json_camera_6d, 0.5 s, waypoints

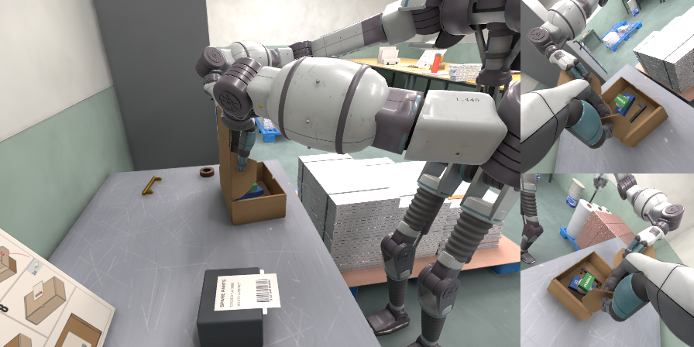R -118 -129 942, -8 93 35, 45 35 -83, 5, tips 23 48 149, 30 68 150, 6 78 152. L -53 -23 734, -11 87 47, 11 48 -87, 3, tips 23 -48 148, 29 -67 150, 7 -77 151. Base. Camera 496, -2 -90 -44
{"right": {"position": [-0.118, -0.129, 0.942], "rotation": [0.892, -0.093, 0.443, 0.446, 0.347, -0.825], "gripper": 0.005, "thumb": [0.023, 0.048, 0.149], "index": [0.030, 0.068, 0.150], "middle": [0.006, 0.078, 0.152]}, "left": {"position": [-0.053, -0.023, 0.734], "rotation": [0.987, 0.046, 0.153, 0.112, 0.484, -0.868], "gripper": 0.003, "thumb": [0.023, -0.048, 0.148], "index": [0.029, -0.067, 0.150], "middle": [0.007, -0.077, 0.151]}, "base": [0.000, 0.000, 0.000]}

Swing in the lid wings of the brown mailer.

{"right": {"position": [-0.101, -0.117, 0.912], "rotation": [0.971, -0.030, 0.236, 0.230, 0.376, -0.897], "gripper": 0.012, "thumb": [0.022, 0.043, 0.152], "index": [0.030, 0.074, 0.154], "middle": [0.006, 0.080, 0.155]}, "left": {"position": [-0.055, -0.042, 0.765], "rotation": [0.940, -0.084, 0.331, 0.331, 0.462, -0.823], "gripper": 0.008, "thumb": [0.022, -0.043, 0.151], "index": [0.029, -0.070, 0.153], "middle": [0.006, -0.076, 0.154]}, "base": [0.000, 0.000, 0.000]}
